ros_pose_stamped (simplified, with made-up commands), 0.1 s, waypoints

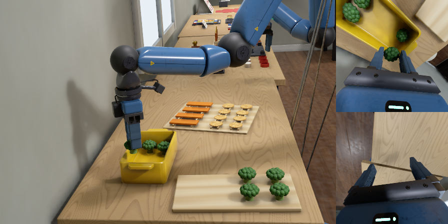R 332 -345 160, 11 -6 -99, 72 70 4, 94. L 434 604 112, 0 0 -100, -66 75 0, 45. Base. Camera -137 1526 568, 42 -84 -33, -90 -42 -7
right_pose: {position: {x: 0.3317, y: -0.3452, z: 0.1605}, orientation: {x: 0.390, y: 0.919, z: -0.006, w: 0.061}}
right_gripper: {position: 0.0940}
left_pose: {position: {x: 0.4335, y: 0.6037, z: 0.1115}, orientation: {x: 0.352, y: -0.936, z: 0.002, w: 0.001}}
left_gripper: {position: 0.0445}
base: {forward: 0.0000, left: 0.0000, turn_left: 0.000}

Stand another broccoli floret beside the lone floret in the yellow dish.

right_pose: {position: {x: 0.3322, y: -0.3451, z: 0.1601}, orientation: {x: 0.388, y: 0.920, z: -0.004, w: 0.063}}
left_pose: {position: {x: 0.4319, y: 0.6028, z: 0.0556}, orientation: {x: 0.351, y: -0.936, z: 0.002, w: 0.001}}
left_gripper: {position: 0.0427}
base: {forward: 0.0005, left: 0.0003, turn_left: 0.000}
